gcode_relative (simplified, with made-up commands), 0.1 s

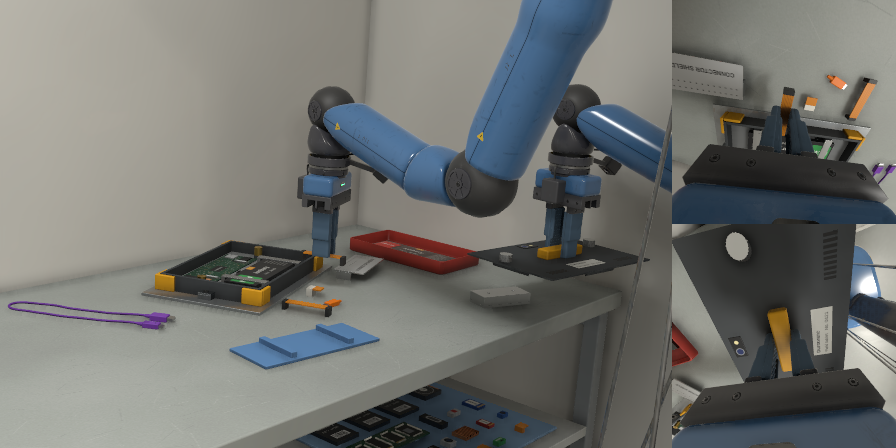R 394 112 954, 0 0 -100, -81 -58 0, 21. L 436 488 928, 0 0 -100, -91 41 0, 13. Base. Camera -1106 594 1317, 97 -8 -22, -7 -100 6

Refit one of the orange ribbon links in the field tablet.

T1 G91 G1 X0.0 Y0.0 Z0.0 A0.0 B0.0 C0.0 S0.0
T2 G91 G1 X10.3 Y20.0 Z0.8 A0.0 B0.0 C0.0 S0.0
